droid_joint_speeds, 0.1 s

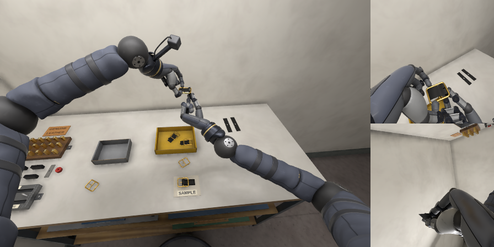R joints 38 35 -61 114 -49 -24 -31, 580 -20 296, 84 8 53, 11 94 -32, 0, tips 15 39 125, 17 52 126, 6 45 65, -10 42 58, -21 41 53. L joints 88 33 -73 98 72 -65 68, 589 12 317, -9 -46 -89, -99 14 2, 21, tips 18 -21 107, 17 -70 108, 7 -45 63, -10 -43 56, -22 -42 51. Torso joints 768. Base. Head 0 46. Camera 131 0 621, 69 0 -72, 0 -100 0

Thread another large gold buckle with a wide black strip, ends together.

[-0.24, -0.22, 0.25, -0.06, -0.23, 0.14, 0.14, 1.00, 0.000, 0.000, 0.000, 0.000, 0.000, 0.000, 0.000, 0.000, 0.000, 0.000, 0.000, 0.000, 0.000, 0.000, 0.000, 0.01, -0.01, 0.00, 0.00, 0.00, -0.01, 0.01, 0.94, 0.000, 0.000, 0.000, 0.000, 0.000, 0.000, 0.000, 0.000, 0.000, 0.000, 0.000, 0.000, 0.000, 0.000, 0.000, -0.005, 0.000, 0.000, 0.00, 0.00, 0.00]
